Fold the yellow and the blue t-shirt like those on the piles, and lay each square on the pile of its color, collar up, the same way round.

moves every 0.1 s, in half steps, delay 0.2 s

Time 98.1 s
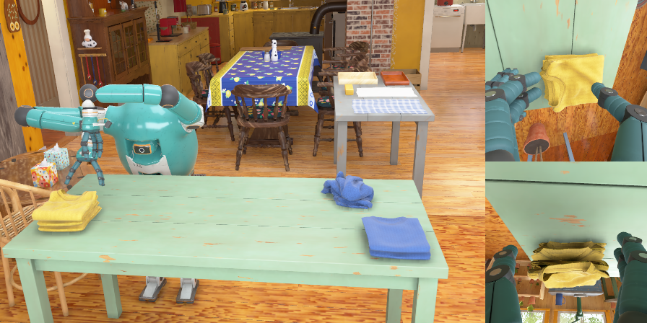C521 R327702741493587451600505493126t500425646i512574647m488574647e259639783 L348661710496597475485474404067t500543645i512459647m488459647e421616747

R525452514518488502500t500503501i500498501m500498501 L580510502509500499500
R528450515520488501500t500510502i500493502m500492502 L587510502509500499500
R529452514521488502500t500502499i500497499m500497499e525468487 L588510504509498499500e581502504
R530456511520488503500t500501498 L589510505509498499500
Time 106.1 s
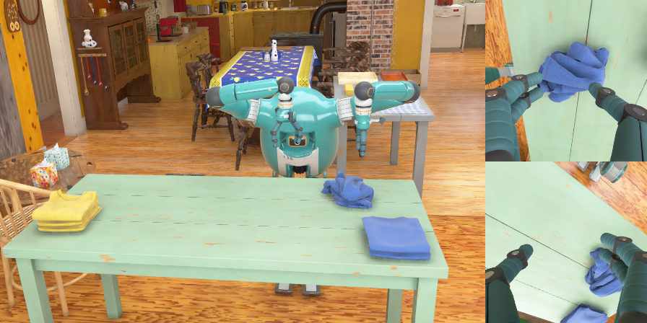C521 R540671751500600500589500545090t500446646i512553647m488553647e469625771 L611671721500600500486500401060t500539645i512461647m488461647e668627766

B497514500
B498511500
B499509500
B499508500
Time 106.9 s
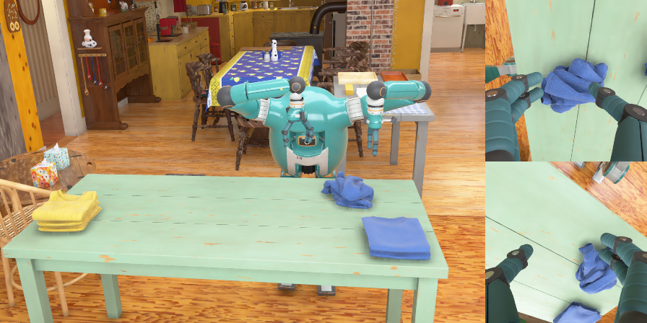C521 R551671751500600500589500545090t500446646i512553647m488553647e480625771 L622671721500600500486500401060t500539645i512461647m488461647e679627767

hold
hold
hold
R503502500 L499500496500504500500
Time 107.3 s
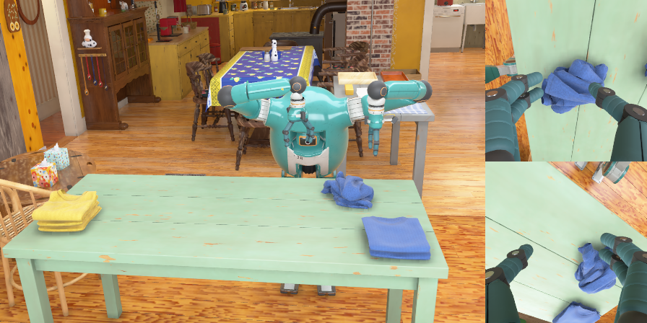C521 R551671751500600500589500545090t500446646i512553647m488553647e480625772 L623671721500600500486500401060t500539645i512461647m488461647e679627767

R507504500499500498500 L496502491500510500500t500501500
R512508499 L493504483500516500500
R516510498497498500500 L492504479497520500500t500502500i500499500m500499500
R520514498496498498500 L492506471497526500500t500501500
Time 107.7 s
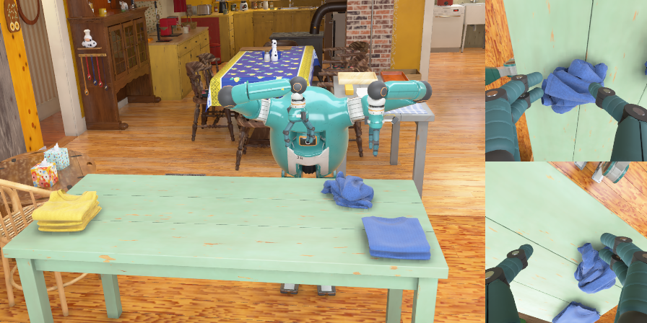C521 R552671752501600499589500545090t500446646i512553647m488553647e481626771 L622671720500600500482500402061t500539645i512461647m488461647e679627766

R523516498495498496500 L490508468497530500500t500502500i500498500m500498500
R525516497495498496500 L487510468498532501500
R526518499494498499500 L487512468498534501500t500502500i500498500m500498500
R526518499494500499500 L487514468497536500500
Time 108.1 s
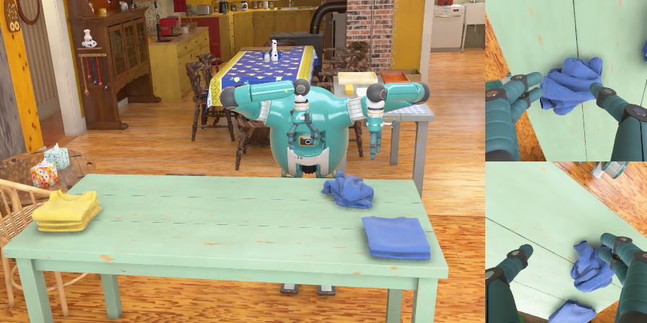C521 R556674751502600496589500547090t500446646i512553647m488553647e483627770 L620672714501600499464499407063t500540645i512461647m488461647e675628763

R526518499495500496500 L488512469497536500500t500502500i500498500m500498500
R526518499495498496500 L486512470497534500500
R528516498495498496500 L486514473497534500500t500502500i500498500m500498500
R528516498495498496500 L487516475497536500500
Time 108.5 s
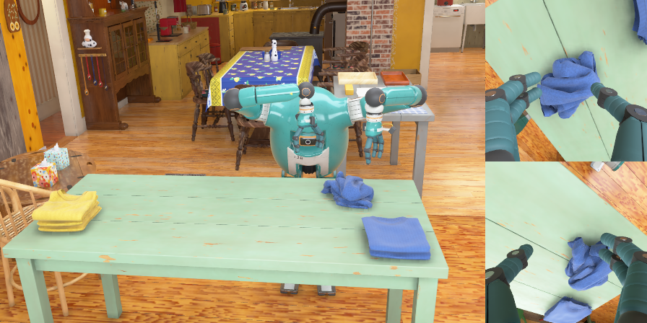C521 R562678751504600492588500547090t500446646i512553647m488553647e487628768 L618675707500600497440498420066t500542645i512459647m488459647e671630759

R526518499495498496500e518500495 L488516476497536500500e486502490
R526518499496498498500 L487516478497534500500
R529516499493498497500i500499500 L486516480497534500500
R528518498 L487520482497534500500
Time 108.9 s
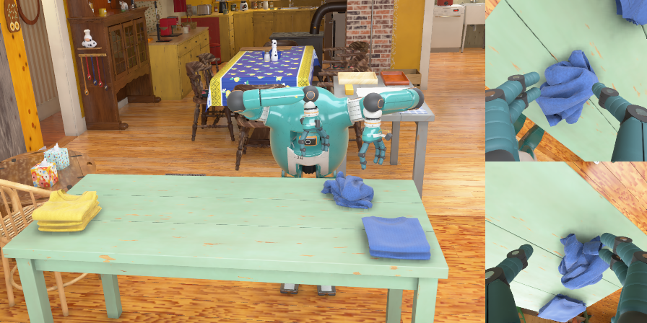C521 R568682750507599489587500548090t500446646i512553647m488553647e490629766 L615678701500600496421497439069t500544645i512457647m488457647e667632756

R526518499495498496500 L485520482497536500500
R525516497495498496500 L486520480498536497500
R526516499495498496500 L486522483498534497500
R528518498495498496500 L485524486499534498500
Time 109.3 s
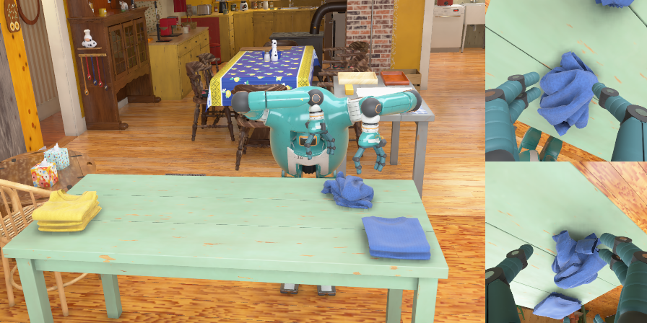C521 R574686750509599485587500550089t500446646i512552647m488553647e495630764 L612682696499600494407497463069t500544645i512457647m488457647e664634753

R528518498493498497500 L487524485499534498500
R526518499 L486524488497534500500
R524516500496498498500t500501500i500499500m500499500 L487524489497532500500
R520514498496498498500i500499500 L489522491499528498500
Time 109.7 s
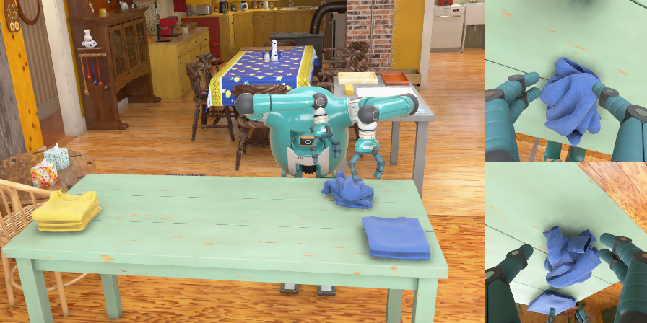C521 R580689749511598481586500551089t500446646i512552647m488553647e499632762 L608687693499600493401498489069t500544645i512457647m488457647e661637750

R516512498496500498500i500499500 L489518495499522498500
R512508499i500501500 L493514497499516498500
R508504501499500498500 L496510498500510500500
R506502501 L496504498500506500500
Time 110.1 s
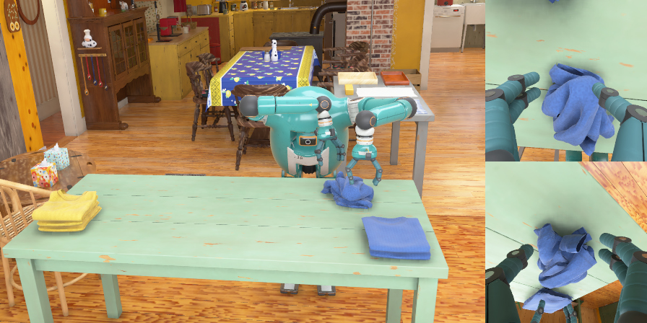C521 R585693749512597479586500551088t500447646i512552647m488552647e503634761 L606692691499600492401499510069t500544645i512457647m488457647e659639749

hold
hold
hold
R499500498500496500500i500499500 L503498500500496500500
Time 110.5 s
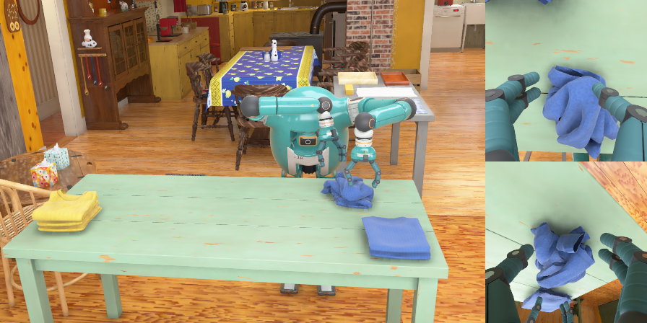C521 R586693749513597478586500551088t500447646i512552647m488552647e504634761 L605693690499600492401500516069t500544645i512457647m488457647e658640748

R500498497500492503500 L503496500500494500500
R502496496500488503500t500504500i500497500m500497500 L503496500498492501500
R503496498500486503500t500503500e501494502 L503494500498490501500
R502496496501482504500t500507500i500494500m500494500 L504492499501488502500
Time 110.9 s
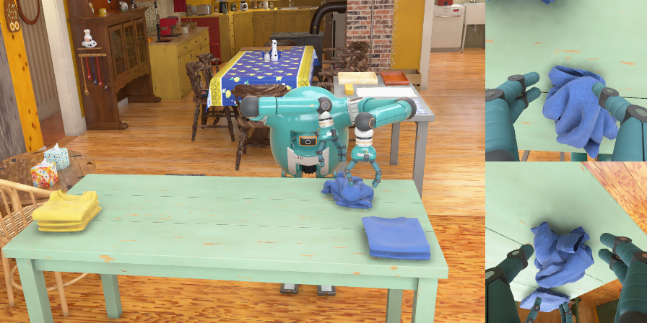C521 R586693749513597478584501554088t500447646i512552647m488552647e504634761 L605693691499600492401500513069t500544645i512457647m488457647e659640748

R503496493502478506500t500501500i500497500m500497500 L507490500501486502500
R503498493502474506500t500502500i500496500m500497500 L508488501501484502500
R505496494502472506500t500509499i500492500m500492500 L508486501501480502500
R505494494500470507500t500500499i500499500m500499500 L508484501498478501500e503486505
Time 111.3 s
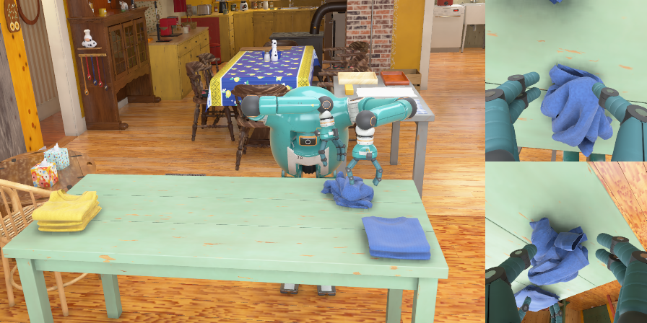C521 R587692748513597481576503565078t500452646i512547647m488548647e505634761 L606691691498600491400499504069t500544645i512457647m488457647e659639749

R504496492500466507500t500505500i500494500m500494500 L510484503498478501500e505482507
R504496492501466509500t500499500i500500501m500499500 L511484505501478502500e507490507
R504498492501466509500t500503500i500497500m500497500 L510484503501476502500
R505498494501466509500t500505500i500496500m500496500 L511482502501476502500
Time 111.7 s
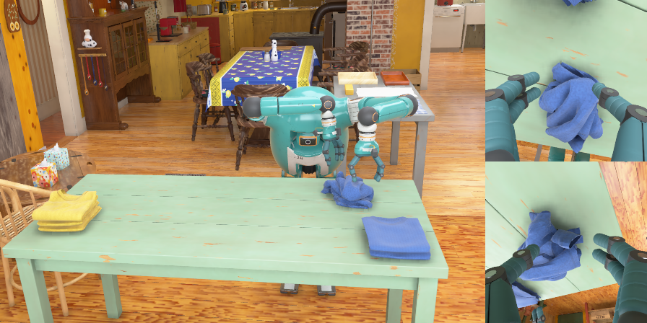C521 R588691747512598484558506581071t500455645i512544647m488544647e506635760 L608688691499600491401497488069t500544645i512457647m488457647e660636750

R505498494501466509500t500503500i500497500m500497500 L511480502500478503500
R505500494500466507500t500505500i500496500m500496500 L511482505500478503500
R505500494500466507500t500511498i500491499m500491499 L511484505501478502500
R504500492501466509500t500503500i500498500m500498500e514500500 L512482504500476500500
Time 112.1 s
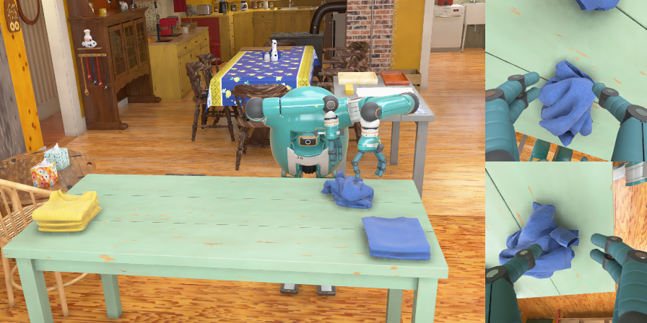C521 R589691745509599488534508594063t500459646i512540647m488540647e510636760 L611684692498600491404496471069t500544645i512457647m488457647e662635751

R504500495503466508500t500509499i500492499m500492499e517496500 L512480504500476500500
R504500495502468506500t500498501i500501500m500501500 L512480504502478503500
R504500495502468506500t500500501i500499500m500500501 L512482504503476505500
R505502494502468506500m500501501 L512480504505476507500
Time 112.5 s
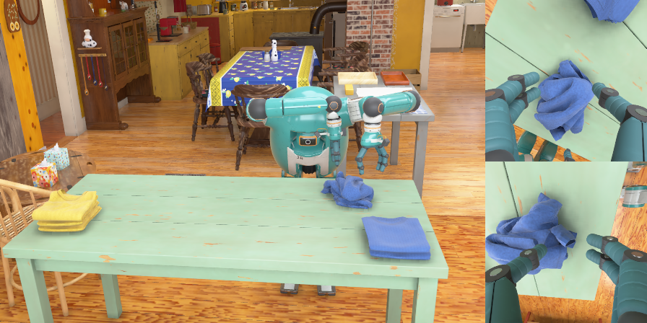C521 R590691744506599492508508599052t500466645i512535646m488535646e513637760 L613680693499600491411495454069t500544645i512457647m488457647e663633753

R505504494501470504500 L515478504506476508500
R504506495502470503500t500504499i500497500m500497499 L516476506507474507500
R504506495503470505500t500502500m500496500 L516476506509474509500
R504508495503470505500t500506499i500496500m500495499 L516476506509474509500
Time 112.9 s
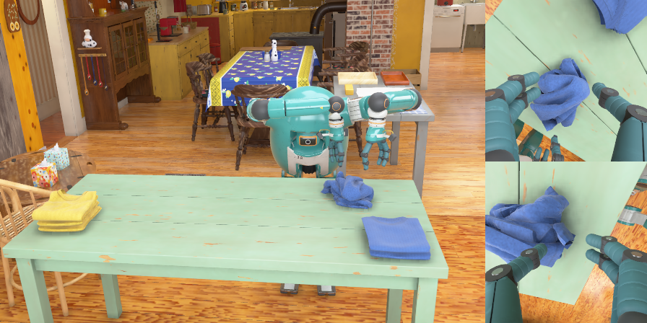C521 R591691742504600494483507598051t500466646i512534646m488534647e515638759 L616675694495600494422493438069t500544645i512457647m488457647e665632754

R504510495502470503500t500502500m500497500 L517478507509474509500
R504512495502472503500t500504499i500497499m500497499 L515478507507476507500
R503512498502470503500t500508498i500493499m500494499 L515480507507476507500
R503512498502472503500t500502500i500499500m500499500e507506500 L512482506509476509500
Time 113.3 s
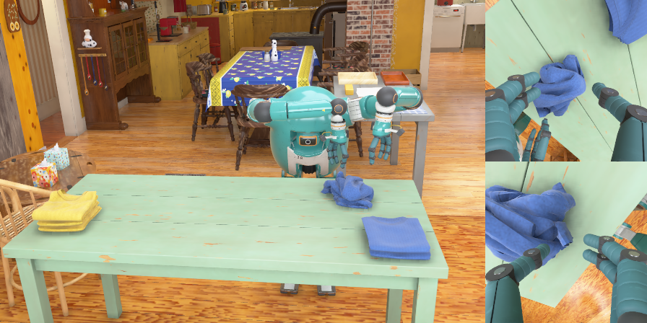C521 R592693741502600497461503592043t500470645i512530646m488530646e518640759 L620670695489599499436492423069t500544645i512457647m488457647e667631756

R500512497502476503500t500505499i500496500m500496500e507504500 L511484505506478508500
R499514498501486502500t500496501i500502501m500501501e502506499 L511484505505482507500
R500516500m500501501e499508498 L509486506503488505500
R500520500t500496501e500510497 L506488505503490505500
